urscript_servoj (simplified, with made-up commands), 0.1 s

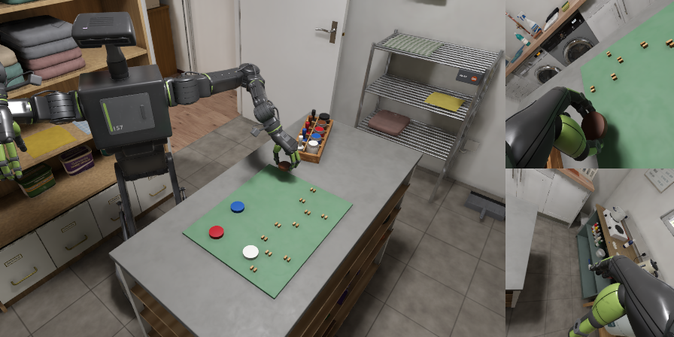R joints 125 64 -81 113 -88 97 -130, 411 -271 381, 0 0 -100, 100 0 0, 96, tips 15 -12 123, 21 106 124, 4 106 125, -13 107 122, -28 104 102. L joints 103 116 -110 126 49 -65 59, 304 532 81, 0 1 -100, -77 -64 0, 42, tips 15 -17 124, 24 -74 125, 6 -74 125, -10 -40 63, -21 -39 57. Torso joints 422. Base. Camera 1272 53 908, -74 26 -62, 34 94 0
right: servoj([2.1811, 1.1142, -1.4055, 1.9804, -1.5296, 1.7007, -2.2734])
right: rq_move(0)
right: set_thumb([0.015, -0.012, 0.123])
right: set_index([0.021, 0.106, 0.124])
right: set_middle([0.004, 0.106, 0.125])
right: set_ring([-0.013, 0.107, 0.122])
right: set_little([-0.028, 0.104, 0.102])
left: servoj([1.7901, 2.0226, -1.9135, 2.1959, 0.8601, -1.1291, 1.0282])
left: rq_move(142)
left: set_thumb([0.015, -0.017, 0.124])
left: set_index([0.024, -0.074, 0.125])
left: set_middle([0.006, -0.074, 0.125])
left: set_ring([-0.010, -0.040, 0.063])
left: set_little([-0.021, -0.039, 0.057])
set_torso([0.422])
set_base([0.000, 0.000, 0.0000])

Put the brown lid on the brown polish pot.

left: servoj([1.7839, 2.0937, -1.7601, 2.1779, 0.9754, -1.2141, 0.9302])
left: rq_move(182)
left: set_thumb([0.019, -0.056, 0.111])
left: set_index([0.022, -0.052, 0.119])
left: set_middle([0.006, -0.054, 0.118])
left: set_ring([-0.010, -0.040, 0.061])
left: set_little([-0.020, -0.039, 0.055])
